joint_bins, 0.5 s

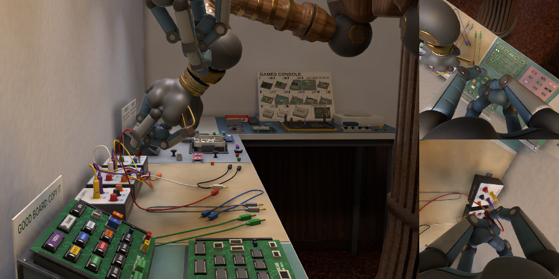R joints -4 107 -112 100 71 -94 132, 667 129 178, 60 -32 -74, 66 -34 68, 0, tips 0 20 148, 14 0 176, 0 -24 107, -12 0 176. L joints 74 108 -79 104 132 -97 22, 542 365 366, -23 -29 -93, -95 25 15, 0, tips 0 -20 149, 20 0 179, 0 24 107, -20 0 179. Torso joints 301. Base. Camera 581 1174 383, -6 -98 -18, -100 6 0

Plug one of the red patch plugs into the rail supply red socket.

119 111 103 106 99 137 130 0 128 128 128 128 128 128 128 128 128 128 128 128 128 128 128 128 128 128 128 0 128 128 127 128 128 128 128 128 128 128 128 128 128 128 128 128
